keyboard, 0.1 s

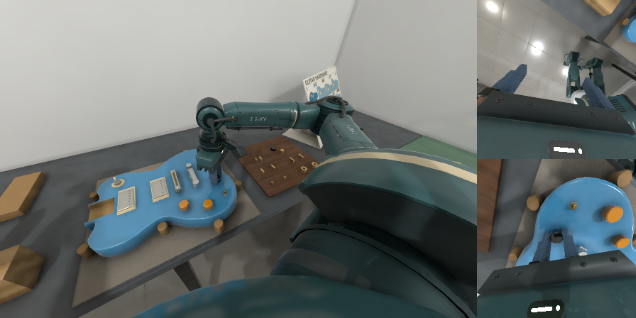R -68 364 355, -1 100 0, -34 0 -94, 23. L -440 79 -158, 0 100 0, 73 0 69, 110. Base. Head -43 39. Camera 419, 0 63 78, 100 0 0

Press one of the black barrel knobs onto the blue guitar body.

R> x23
